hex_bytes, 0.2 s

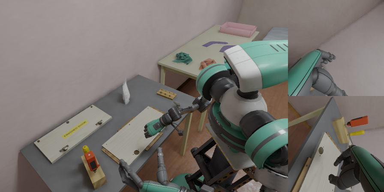R 11 837 698, -31 85 43, -79 1 -61, 13, tips 16 27 124, 15 68 125, 6 43 74, -10 40 66, -22 39 60. L -20 461 298, -35 -8 93, 94 -1 35, 96, tips 15 12 123, 21 -106 124, 4 -106 125, -13 -107 122, -28 -104 102. Base. Camera 970, -2 61 79, 100 3 0

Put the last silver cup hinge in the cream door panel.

7E58017D5800800800DB37FF7EE8007FE80F801800800800800800800800800800800800800800800800000800800800800800800800800800800800800800800800800800800
